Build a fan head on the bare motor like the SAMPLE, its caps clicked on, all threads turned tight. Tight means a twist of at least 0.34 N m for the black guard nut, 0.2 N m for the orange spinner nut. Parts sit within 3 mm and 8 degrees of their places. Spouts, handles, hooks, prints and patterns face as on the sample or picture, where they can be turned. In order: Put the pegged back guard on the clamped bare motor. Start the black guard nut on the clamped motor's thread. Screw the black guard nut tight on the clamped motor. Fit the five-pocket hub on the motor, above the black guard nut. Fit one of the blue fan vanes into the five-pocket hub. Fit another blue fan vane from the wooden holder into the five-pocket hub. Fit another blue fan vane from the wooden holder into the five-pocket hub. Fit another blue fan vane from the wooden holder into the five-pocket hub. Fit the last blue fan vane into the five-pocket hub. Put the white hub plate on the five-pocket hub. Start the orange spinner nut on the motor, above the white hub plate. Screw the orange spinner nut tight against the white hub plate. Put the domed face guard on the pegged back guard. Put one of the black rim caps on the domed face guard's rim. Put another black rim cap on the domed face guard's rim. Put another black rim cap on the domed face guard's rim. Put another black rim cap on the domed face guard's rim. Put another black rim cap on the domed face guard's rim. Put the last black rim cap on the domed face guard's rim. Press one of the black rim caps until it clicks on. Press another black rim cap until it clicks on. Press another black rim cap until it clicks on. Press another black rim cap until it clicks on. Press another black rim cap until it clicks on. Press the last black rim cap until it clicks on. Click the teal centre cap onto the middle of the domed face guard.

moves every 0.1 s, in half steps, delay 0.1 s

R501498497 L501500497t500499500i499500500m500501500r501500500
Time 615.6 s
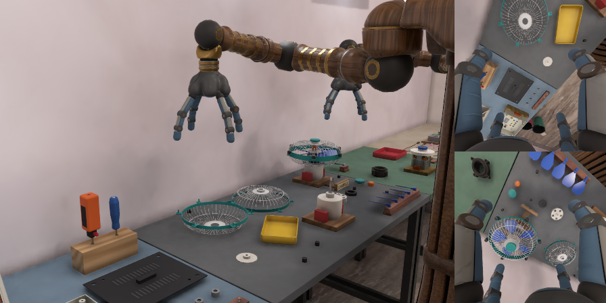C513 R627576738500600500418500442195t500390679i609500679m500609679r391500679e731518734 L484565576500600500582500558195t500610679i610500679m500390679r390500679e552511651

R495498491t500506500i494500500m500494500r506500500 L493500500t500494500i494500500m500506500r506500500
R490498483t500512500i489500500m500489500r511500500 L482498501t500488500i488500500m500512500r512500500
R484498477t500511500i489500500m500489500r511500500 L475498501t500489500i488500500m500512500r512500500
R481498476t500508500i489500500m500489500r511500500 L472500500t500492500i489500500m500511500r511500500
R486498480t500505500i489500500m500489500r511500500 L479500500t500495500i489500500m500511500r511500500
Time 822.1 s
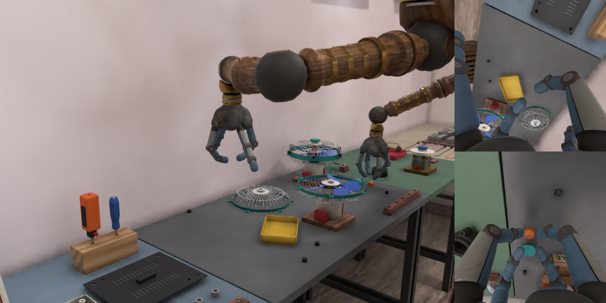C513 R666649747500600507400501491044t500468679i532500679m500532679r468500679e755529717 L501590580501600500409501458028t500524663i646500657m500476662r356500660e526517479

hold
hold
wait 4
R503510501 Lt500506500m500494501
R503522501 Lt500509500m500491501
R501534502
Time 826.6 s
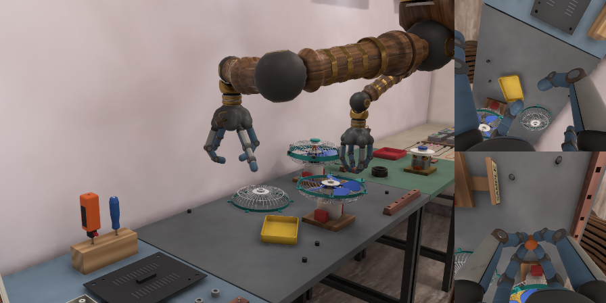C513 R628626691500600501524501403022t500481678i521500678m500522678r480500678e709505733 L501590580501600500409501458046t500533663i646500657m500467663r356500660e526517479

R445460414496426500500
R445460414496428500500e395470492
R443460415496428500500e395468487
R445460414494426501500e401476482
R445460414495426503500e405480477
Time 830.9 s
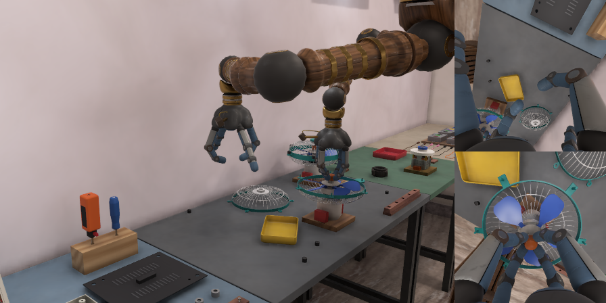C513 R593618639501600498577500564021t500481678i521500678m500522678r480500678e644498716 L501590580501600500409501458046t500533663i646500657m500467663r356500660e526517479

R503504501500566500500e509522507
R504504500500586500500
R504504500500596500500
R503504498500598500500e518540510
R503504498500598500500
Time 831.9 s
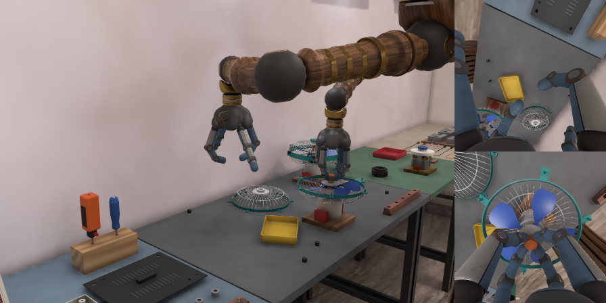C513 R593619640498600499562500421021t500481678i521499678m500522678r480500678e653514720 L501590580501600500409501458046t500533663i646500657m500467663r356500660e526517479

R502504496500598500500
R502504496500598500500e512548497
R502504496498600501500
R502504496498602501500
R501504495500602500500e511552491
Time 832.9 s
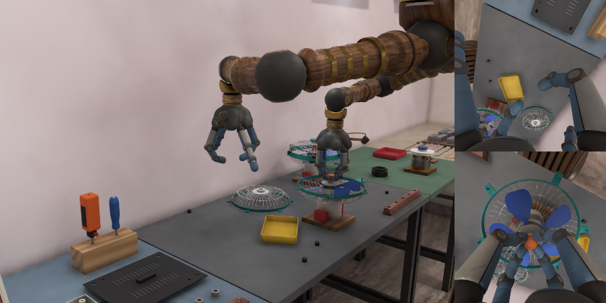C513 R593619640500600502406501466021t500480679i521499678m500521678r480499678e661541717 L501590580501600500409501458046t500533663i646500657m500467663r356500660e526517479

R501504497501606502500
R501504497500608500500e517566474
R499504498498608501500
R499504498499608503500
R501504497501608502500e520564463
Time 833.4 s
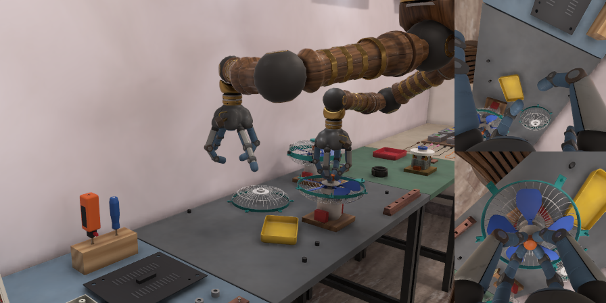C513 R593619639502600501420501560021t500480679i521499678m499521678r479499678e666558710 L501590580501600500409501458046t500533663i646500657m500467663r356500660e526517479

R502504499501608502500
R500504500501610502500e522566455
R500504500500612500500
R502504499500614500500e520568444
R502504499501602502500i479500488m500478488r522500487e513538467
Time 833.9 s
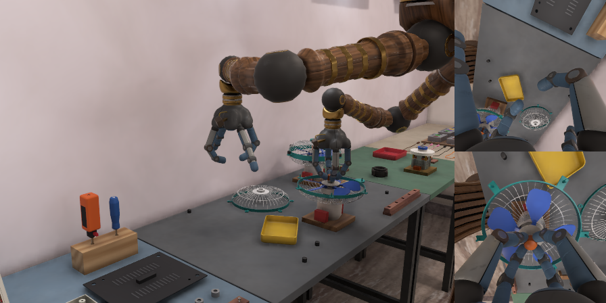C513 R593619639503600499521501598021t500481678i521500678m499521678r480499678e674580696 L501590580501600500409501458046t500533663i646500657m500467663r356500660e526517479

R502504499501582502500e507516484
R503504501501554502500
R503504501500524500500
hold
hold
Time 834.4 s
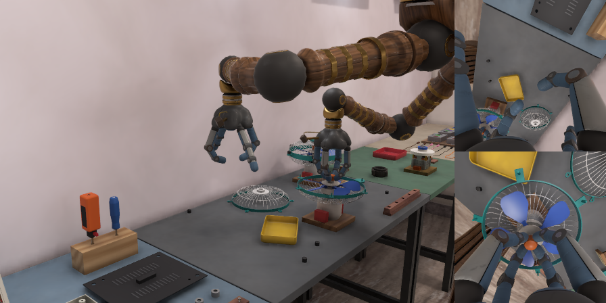C513 R593619639502600498559500581021t500481678i521500678m500522678r480500678e675583692 L501590580501600500409501458046t500533663i646500657m500467663r356500660e526517479

R503502501t500511494i484500492m500484492r516500492
Rt500503499i495500498m500495498r505500498
R503500501501500502500t500499500i501500500m500501500r499500500
R504500502501494502500t500499500m500501500r499500500
R504500502501466502500t500498499i501500499m500501499r499500499e495476524
R504498502501434502500t500498499i502500499m500502499r498500499
R504498502499412503500t500493500i506500500m500506500r494500500e485442550
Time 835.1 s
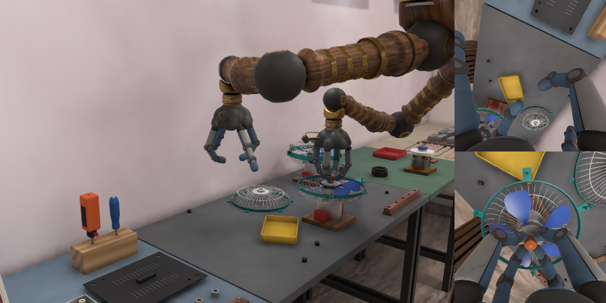C513 R593619639501600500536500593027t500477678i523500678m500524678r477500678e674578697 L501590580501600500409501458046t500533663i646500657m500467663r356500660e526517479

R505498501499398503500t500493500i506500501r493501500
R504498500498392501500i504500501m500503501r495501500e481432551
R503498498498392501500t500499500r498500500
R503498501498396501500e477432539
R503498501499398498500
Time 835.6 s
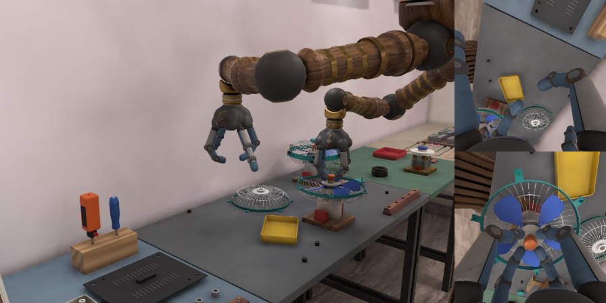C513 R593619639500600500450500587038t500471679i529500678m500529679r471500678e671564708 L501590580501600500409501458046t500533663i646500657m500467663r356500660e526517479

R501498502499398498500
R503498501498398501500e479440524
R503498501498398501500
R503498501500398500500
R503498501500398500500e474440515
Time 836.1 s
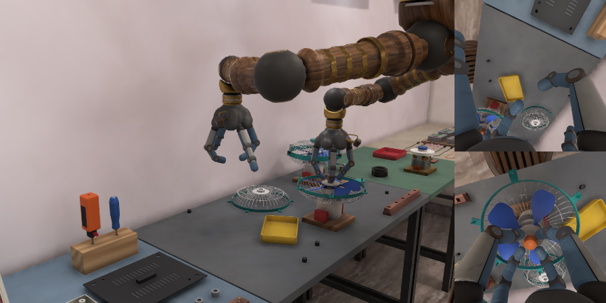C513 R593619640501600500400501498038t500471679i529500678m500529679r471500678e663544716 L501590580501600500409501458046t500533663i646500657m500467663r356500660e526517479

R503498501500398500500
R503498501500398500500
R503498498499398498500
R504498500499398498500e478448506
R503498501500400500500
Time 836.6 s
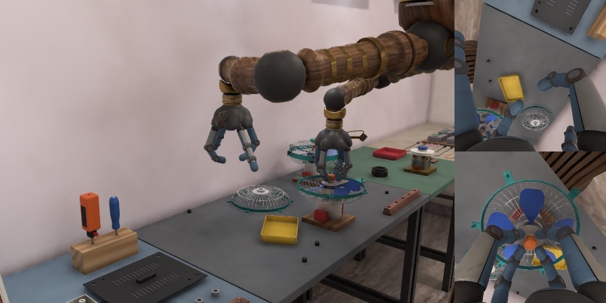C513 R593619640501600501445501416038t500471679i529500678m500529679r471500678e657530719 L501590580501600500409501458046t500533663i646500657m500467663r356500660e526517479

R503498501500400500500e481452504
R502498499498402501500
R503500501498402501500e484456500
R504500500500402500500
R503498501500402500500
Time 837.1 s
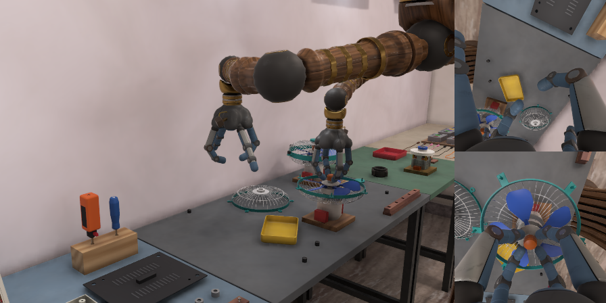C513 R593619640500600501526501404038t500471679i529500678m500529679r471500678e653519719 L501590580501600500409501458046t500533663i646500657m500467663r356500660e526517479

R503498501500404500500e481458495
R503498501500404500500
R503498501500402500500
R503498501498402501500e488462495
R504498500498402501500
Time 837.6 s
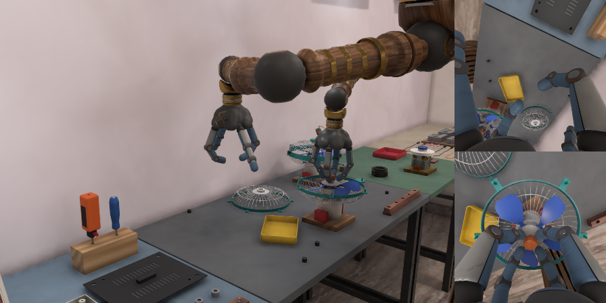C513 R593619640500600501593500463038t500471679i529500678m500529679r471500678e648508718 L501590580501600500409501458046t500533663i646500657m500467663r356500660e526517479

R503498501500402500500
R504500500500402500500
R503498501500406500500e485468490
R503498501500416500500
R502498499498432501500e488474491
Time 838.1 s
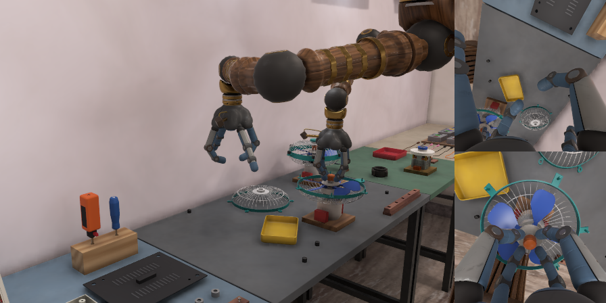C513 R593619640500600500586500551038t500471679i529500678m500529679r471500678e644499716 L501590580501600500409501458046t500533663i646500657m500467663r356500660e526517479

R503498501498460501500
R504500502500486500500
R504500500
hold
hold
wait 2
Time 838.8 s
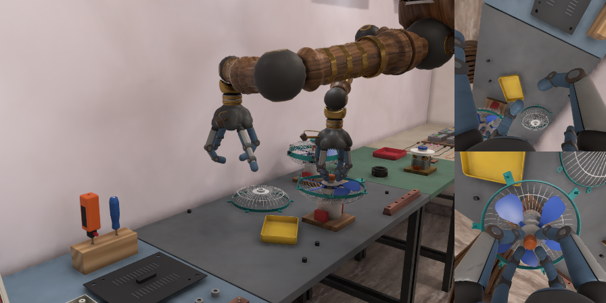C513 R593619640500600500571500571038t500471679i529500678m500529679r471500678e643495715 L501590580501600500409501458046t500533663i646500657m500467663r356500660e526516479

R505500501
hold
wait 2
Rt500504500i496500500m500495500r504500500
hold
R503498501500502500500t500504500i496500500m500495499r504500500
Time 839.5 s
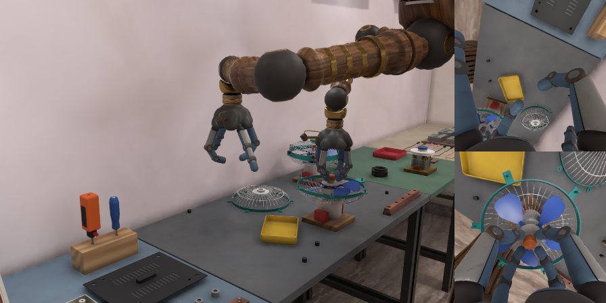C513 R593619640500600499571500571034t500473679i527500679m500527679r472500679e643495715 L501590580501600500409501458046t500533663i646500657m500467663r356500660e526516479

Rt500504500i495500500m500494499r504500500
Rt500504500m500495500r504500500
R503500501501506502500t500499500i495500500r504500500
R503500501501534502500i501500500m500501500r504500500
R504500500500564500500t500504498i495500497m501495497r503500498
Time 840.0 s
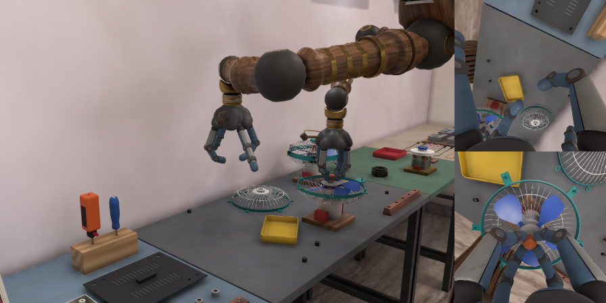C513 R593619640499600500575501566026t500475679i523500680m499521679r477500679e643495715 L501590580501600500409501458046t500533663i646500657m500467663r356500660e526516479

R504500500500584500500t500511495i486500493m501486493r512500493
R503500501500594500500t500517492i478500488m500478488r520500488e511534507
R503498501500598500500t500517491i477500487m500477487r522500487
R503498501500598500500
R503498501500598500500m502478487r522501487e513534506
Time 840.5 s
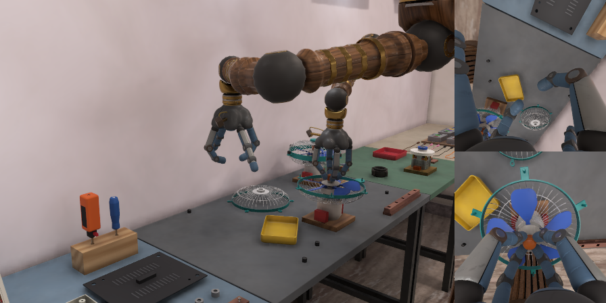C513 R593619640500600500598500480022t500478678i520501678m499520678r479499678e648506718 L501590580501600500409501458046t500533663i646500657m500467663r356500660e526517479

R503498501500598500500
R503498501501596502500
R503498501501596502500e514538504
R503498501500598500500
R503498501500598500500
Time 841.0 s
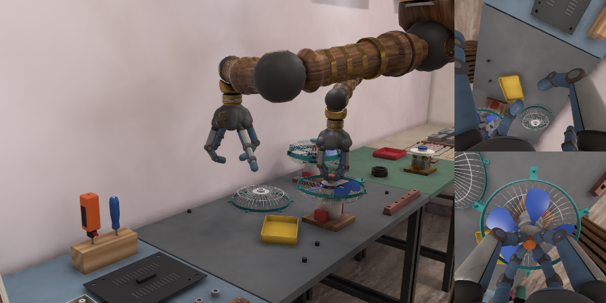C513 R593619639500600501551501414022t500478678i520501678m499520678r479500678e651514719 L501590580501600500409501458046t500533663i646500657m500467663r356500660e526517479

R504498502500598500500e513540499
R504498502500598500500
R504498502500600500500
R504498502500602500500i479497488r522501487e516546495
R504498502502602499500
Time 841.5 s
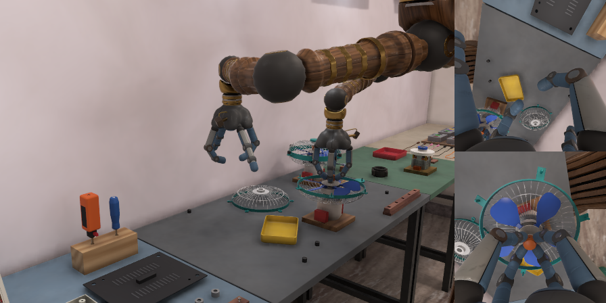C513 R593619639500600500452500412022t500479678i520501678m499520678r479500678e657529719 L501590580501600500409501458046t500533663i646500657m500467663r356500660e526517479

R504498502502602499500
R504498502500602500500
R506498503501600502500e520550491
R506498503501600502500
R505498501502602499500e516552484
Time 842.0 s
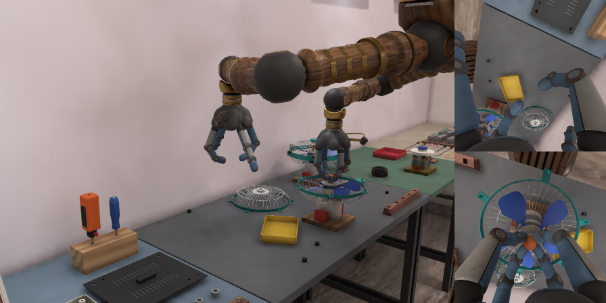C513 R593619639500600500402500480022t500479678i521501678m500520678r479501678e662540717 L501590580501600500409501458046t500533663i646500657m500467663r356500660e526517479

R505498501501602497500i478498487m501476486r521501488
R505498501500602500500e518554480
R505498501501602502500
R505498501502604499500
R505498501502606499500e519562466
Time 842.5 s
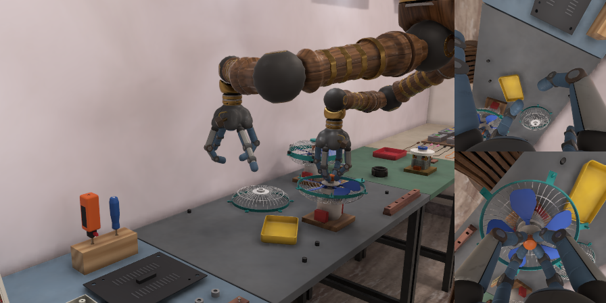C513 R593619640500600499428501570022t500479678i521500678m500520678r480501678e668556712 L501590580501600500409501458046t500533663i646500657m500467663r356500660e526517479

R505498501500606500500
R504498500500606500500e518562459
R506498499502606499500
R506498499502602499500i478500487m499477486r520501489e510548462
R504498500500588500500e503518485
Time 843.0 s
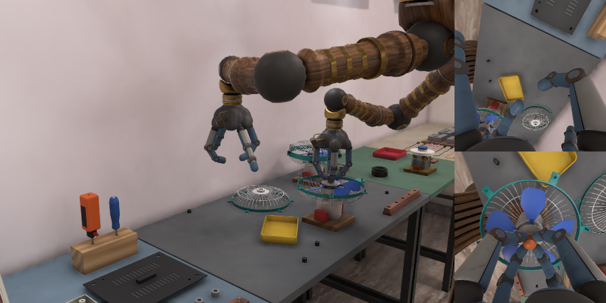C513 R593619640500600499521501598022t500478678i521499678m500520678r480500678e674574701 L501590580501600500409501458046t500533663i646500657m500467663r356500660e526517479

R504498500500564500500e499508491
R504498500500532500500
hold
hold
Rt500511495i486500493m500485492r514501493
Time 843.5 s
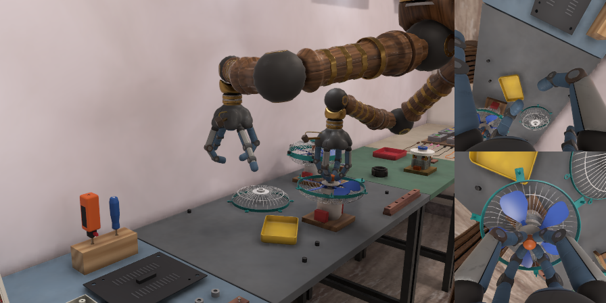C513 R593619640500600499557501582022t500478678i521500678m499519678r479500678e676578698 L501590580501600500409501458046t500533663i646500657m500467663r356500660e526517479

Rt500503499i496500499m500496499r503500499
Rt500499500i501500500m500501500r499500500
R504498500500492500500i501500500m500501500r499500500
R504500500500464500500t500499499i502500499m500502499r499500499
R503500498500434500500t500498499i502500499m500502499r498501499e481456534
R502498499500412500500t500493500i507500500m500509500r493501500
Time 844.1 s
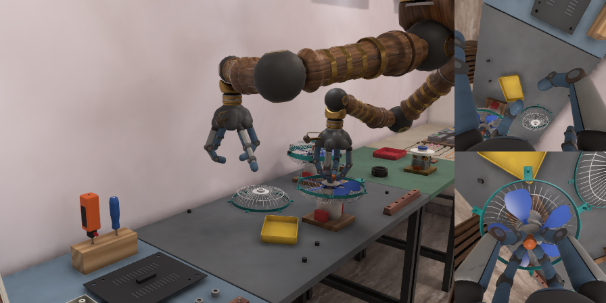C513 R593619640500600499541501591027t500475679i524500679m499522678r477499678e675576699 L501590580501600500409501458046t500533663i646500657m500467663r356500660e526517479

R503498501500398500500t500491500i511500500m501511501r491500501e475432545
R503498501500392500500t500494500i508500500r492500501
R503498501498392501500i504500500e477432536
R502498499497396499500
R503498501499398498500e476438526
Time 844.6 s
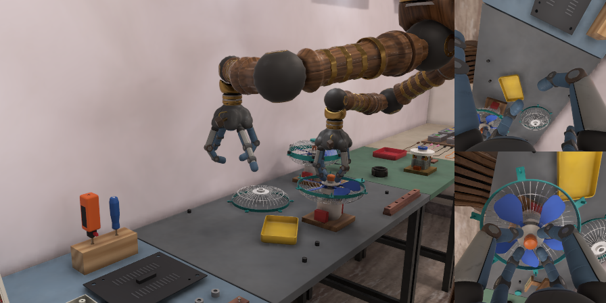C513 R593619640500600500448500585046t500467678i533500678m500533679r467500679e669559711 L501590580501600500409501458046t500533663i646500657m500467663r356500660e526517479

R503498501500398500500
R503498501498398501500e477440520
R503498498497398499500
R503498501500398500500
R503498501500398500500e477444511
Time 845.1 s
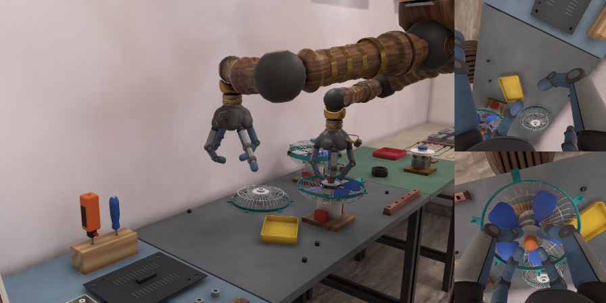C513 R593619640501600500400501505046t500467678i533500678m500533679r467500679e663542717 L501590580501600500409501458046t500533663i646500657m500467663r356500660e526517479

R503498501500398500500
R504498500500398500500
R502498499498400501500e480448505
R503498501499402498500
R503498501500402500500
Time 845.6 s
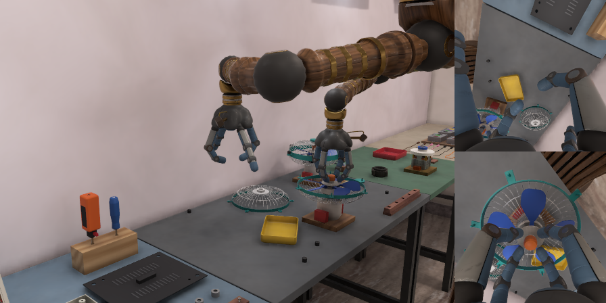C513 R593619640501600501447501415046t500467678i533500678m500533679r467500679e655525719 L501590580501600500409501458046t500533663i646500657m500467663r356500660e526517479

R504500500500402500500
R503498501500402500500e480456498
R503498501500402500500
R502498499500402500500e482458497
R504498500500404500500
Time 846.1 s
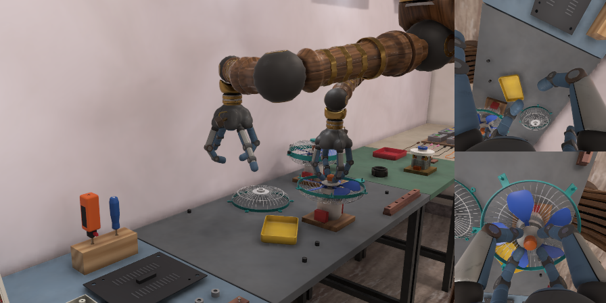C513 R593619640500600501528501404046t500467678i533500678m500533679r467500679e652516719 L501590580501600500409501458046t500533663i646500657m500467663r356500660e526517479

R503498501500404500500e483460494
R504500500500402500500
R503498501500402500500
R503498501498402501500e483460491
R503498501500402500500
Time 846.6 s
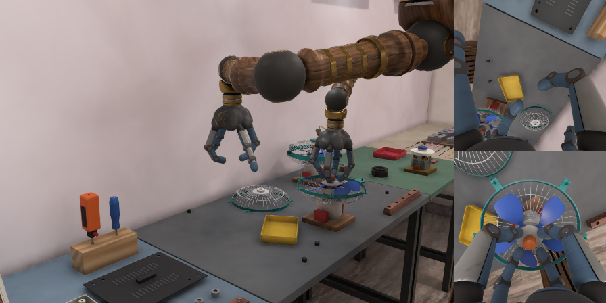C513 R593619640499600501593501465046t500467678i533500678m500533679r467500679e647505717 L501590580501600500409501458046t500533663i646500657m500467663r356500660e526517479

R503498501500402500500
R503498501500404500500
R503498501500404500500e488472491
R503498501500414500500
R504498500500430500500e487476489
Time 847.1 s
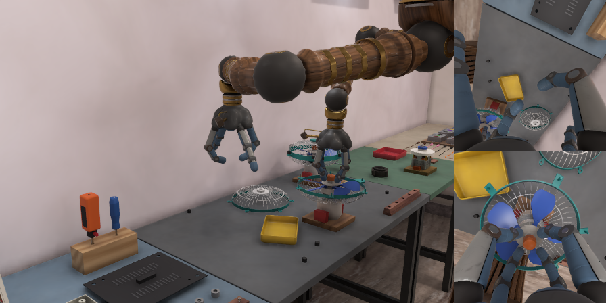C513 R593619640499600500585500553046t500467678i533500678m500533679r467500679e643496715 L501590580501600500409501458046t500533663i646500657m500467663r356500660e526517479

R502498499500458500500
R503500501
hold
R503498501498500501500
hold
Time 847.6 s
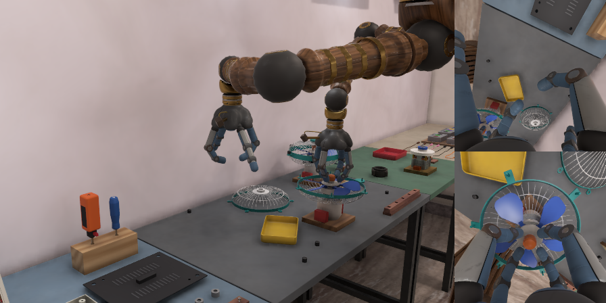C513 R593619640499600500569501573046t500467678i533500678m500533679r467500679e642492714 L501590580501600500409501458046t500533663i646500657m500467663r356500660e526517479

hold
Rt500501501i499500501m500498500r502500500
Rt500504501i496500501m500495500r505500500
R504500500500502500500t500505500m500495500
Rt500506500i494500500m500495500r505500500
Rt500506500i494500500m500495500r505500500
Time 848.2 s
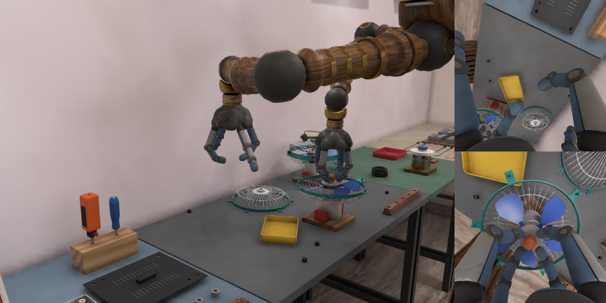C513 R593619640499600499569501572039t500470679i530500679m500529679r471500679e642492714 L501590580501600500409501458046t500533663i646500657m500467663r356500660e526517479

R503498501500506500500t500505500i494500500m500495500r505500500
R503498501500534500500t500506500i494500500m500494500r506500500
R503500501500564500500t500501500i494500500m500494500r506500500
R503500501500584500500t500500499i493500499m500494499r506500499e510528508
R503498501500594500500t500502499i497500499m500498499r502500499
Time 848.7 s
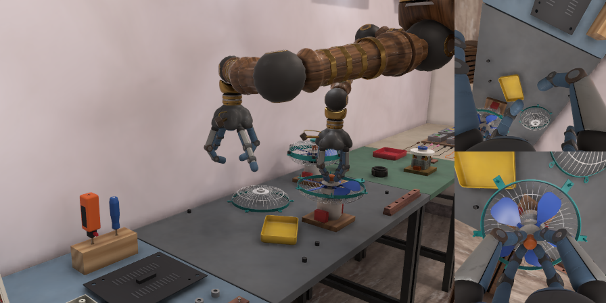C513 R593619640499600499589501546026t500476680i522500680m500522680r478500680e644496715 L501590580501600500409501458046t500533663i646500657m500467663r356500660e526516479

R503500501500596500500t500510496i489500494m500490494r511500494
R503500501500596500500t500516493i480501488m500481489r520500489e511532507
R503500501500598500500t500518491i475501485m500476486r526499485
R504498500502598499500i476501486
R504498500502596499500i477501486m500476486e509536504
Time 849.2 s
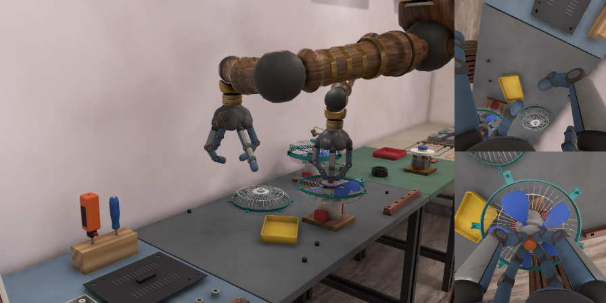C513 R593619640500600500594500466021t500479679i520500679m500520679r479501679e647504717 L501590580501600500409501458046t500533663i646500657m500467663r356500660e526517479

R504498500500596500500t500516491
R503498501500598500500r524498486
R504498502500598500500e513536502
R504498502502596499500
R503498501502596499500m499477486
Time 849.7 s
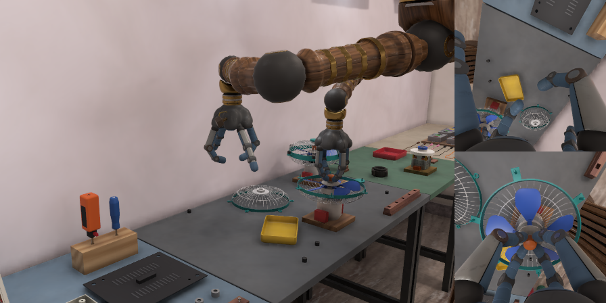C513 R593619640500600500529500404021t500480679i520500679m500520679r479502679e651514719 L501590580501600500409501458046t500533663i646500657m500467663r356500660e526517479

R504498502500600500500
R504498502501602502500e520544502
R505498501500602500500
R504498502500600500500
R504498502502600499500e515546494
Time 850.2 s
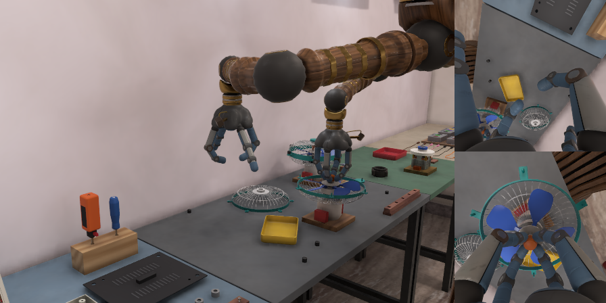C513 R593619640500600500440500420021t500480679i520500679m501521679r479502679e657527719 L501590580501600500409501458046t500533663i646500657m500467663r356500660e526517479

R505498501502602499500i477502486r524497486
R505498501500602500500e518548492
R504498502500600500500
R504498502500600500500
R505498501500602500500e521554485
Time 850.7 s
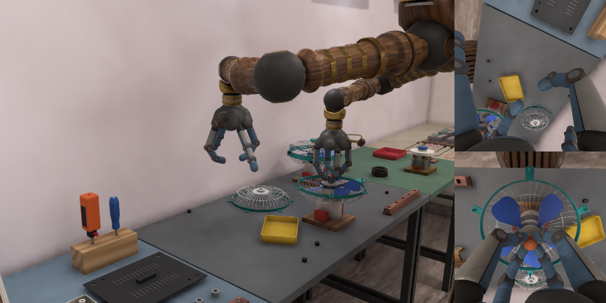C513 R593619640501600500400501503021t500480679i520500679m501521679r480502679e662541717 L501590580501600500409501458046t500533663i646500657m500467663r356500660e526517479

R505498501500602500500i477503486m497476486r523496486
R505498501502602499500e517554478
R505498501502602499500
R505498501500602500500e521560472
R505498501500604500500
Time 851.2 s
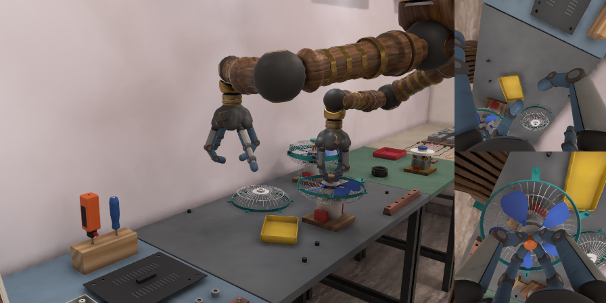C513 R593620640501600499446501584021t500480679i521500679m501520679r480502679e668557712 L501590580501600500409501458046t500533663i646500657m500467663r356500660e526516479

R505498501502606499500e517562462
R505498501502604499500
R505498501501588502500e514552461
R504498500501566502500
R504498500502536499500
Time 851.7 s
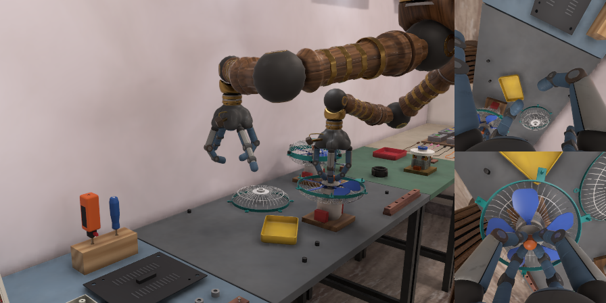C513 R593620640500600499537501593021t500479679i520500679m501520678r480501679e674573702 L501590580501600500409501458046t500533663i646500657m500467663r356500660e526517479

R504498500502512499500
hold
hold
Rt500512494i483503491m498484491r516499491
R505498501500496500500t500504499i495501498m499495498r505500498
Rt500499500i501500500m500501500r499500500
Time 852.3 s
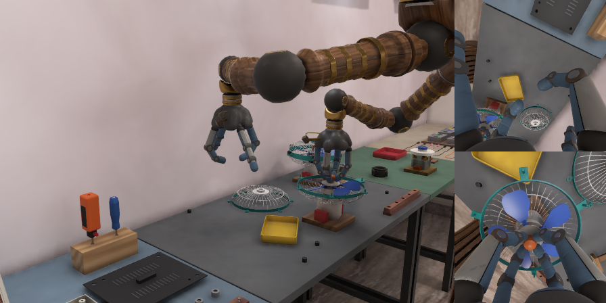C513 R593620640500600499552501585021t500479679i521500679m501520678r479501679e675577699 L501590580501600500409501458046t500533663i646500657m500467663r356500660e526517479

R504498500500492500500i501500500m500501500r499500500
R504500500500464500500t500499499i501501499m500502499r499500499e489472520
R504500500500432500500t500498499i502501499m500502499r498500499
R503498501500408500500t500494499i506501499m500506500r494500500e478440541
R502498499500396500500t500494499i507501499m500506500r494500500
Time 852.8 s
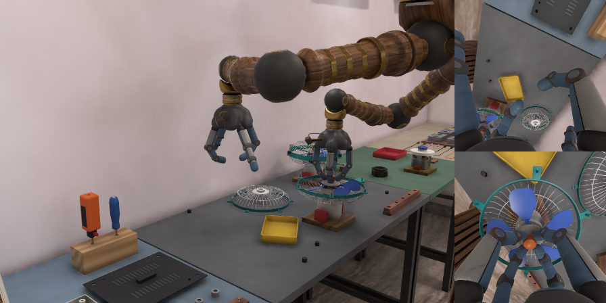C513 R593620640500600500529500596027t500475679i524499679m501522678r477501679e674572703 L501590580501600500409501458046t500533663i646500657m500467663r356500660e526517479

R503498498498394501500i505500500m499505501e475432540
R503498498498394501500t500499500i502500500
R503498501500394500500t500501500e474434531
R503498501500396500500
R503498501499398498500r500499500e475438521
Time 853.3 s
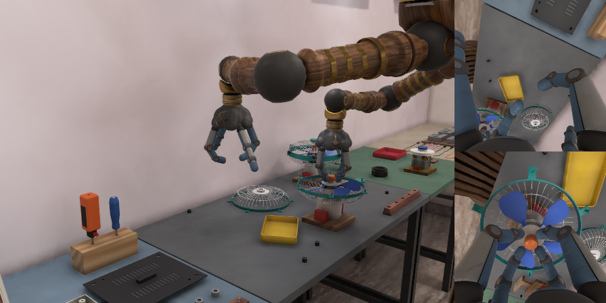C513 R593620640500600500435500576038t500470678i529500678m500528679r471501679e667554713 L501590580501600500409501458046t500533663i646500657m500467663r356500660e526517479

R502498499497398499500
R502498499498400501500e479444515
R503498501500400500500
R503498501500400500500e476446510
R503498501500400500500
